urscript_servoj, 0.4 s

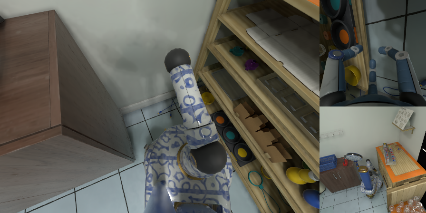R joints -22 67 -21 121 -63 10 -1, 364 -121 145, -9 -50 -86, 22 83 -50, 40, tips 0 -35 147, 21 12 147, -22 13 147. Torso joints 10. Base. Head 3 63. Camera 3 154 1014, 45 2 -89, 5 -100 0
servoj([-0.3769, 1.1725, -0.3589, 2.1157, -1.0930, 0.1802, -0.0189])
rq_move(183)
set_thumb([0.000, -0.035, 0.147])
set_index([0.021, 0.012, 0.147])
set_middle([-0.022, 0.013, 0.147])
set_torso([0.010])
set_base([0.000, 0.000, 0.0000])
set_head([0.0510, 1.0982])

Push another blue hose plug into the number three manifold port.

servoj([-0.5413, 1.2630, -0.4456, 2.1110, -1.1805, 0.2388, -0.0266])
rq_move(252)
set_thumb([0.000, -0.013, 0.141])
set_index([0.000, 0.000, 0.137])
set_middle([0.000, 0.000, 0.137])
set_base([0.000, 0.000, -0.0001])
set_head([0.0487, 1.0982])
